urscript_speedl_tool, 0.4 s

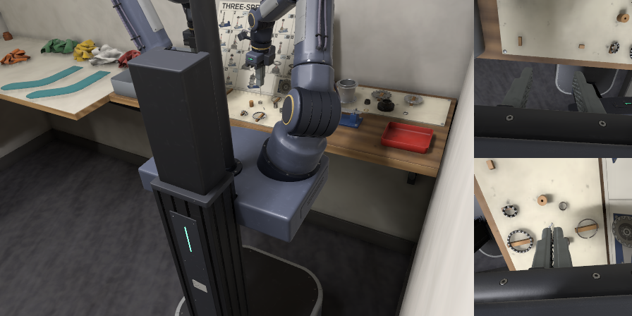R 30 555 1220, -8 100 6, 63 0 77, 2. L -160 484 1242, 0 100 0, 86 0 -51, 50. Base. Camera 1501, -5 58 81, 100 9 0

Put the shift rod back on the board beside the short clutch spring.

speedl(in_tool([0.067, -0.029, 0.033, 0.04, 0.01, -0.27]), a=5) # right
rq_move(255) # right
speedl(in_tool([0.000, 0.000, 0.000, 0.00, 0.00, 0.00]), a=5) # left
rq_move(139) # left
set_base([0.000, 0.000, 0.000])
